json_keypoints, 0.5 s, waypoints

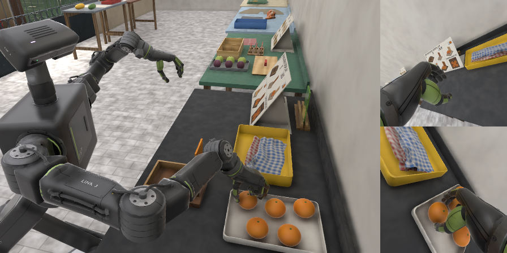R 616 -116 48, 3 -8 -100, 98 20 1, 60, tips 15 11 125, 23 88 126, 6 85 125, -10 40 65, -21 39 59. L 392 358 285, 30 6 -95, -94 -16 -31, 42, tips 15 -18 125, 21 -75 125, 4 -75 125, -12 -75 121, -28 -78 109. Base. Camera 407 -777 711, 4 86 -51, 100 -6 -2
{"right": {"points": [612.8, -106.2, 167.8, 576.9, -124.0, 47.8, 655.5, -108.2, 48.8], "thumb": [15.2, 11.5, 124.7], "index": [23.4, 87.7, 125.6], "middle": [6.3, 85.5, 125.1], "ring": [-9.6, 40.2, 65.2], "little": [-21.3, 39.3, 58.9]}, "left": {"points": [355.2, 350.9, 398.7, 362.8, 352.9, 275.0, 420.6, 363.0, 294.1], "thumb": [15.1, -18.5, 124.7], "index": [21.3, -75.1, 125.4], "middle": [4.3, -75.2, 125.3], "ring": [-12.5, -75.3, 121.3], "little": [-27.7, -77.8, 109.0]}, "base": [0.0, 0.0, 0.000]}

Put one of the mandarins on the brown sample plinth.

{"right": {"points": [612.4, -105.8, 160.1, 578.5, -123.5, 40.0, 654.1, -108.4, 41.2], "thumb": [15.2, 9.3, 124.7], "index": [23.4, 81.8, 125.6], "middle": [6.3, 81.0, 125.2], "ring": [-9.7, 40.1, 66.3], "little": [-21.4, 38.8, 59.4]}, "left": {"points": [355.1, 351.6, 399.5, 362.1, 352.7, 275.7, 420.5, 363.0, 294.7], "thumb": [15.2, -17.9, 124.4], "index": [21.3, -74.9, 125.2], "middle": [3.4, -75.3, 125.2], "ring": [-12.4, -75.3, 121.2], "little": [-27.6, -77.9, 108.8]}, "base": [0.1, -0.4, 0.001]}
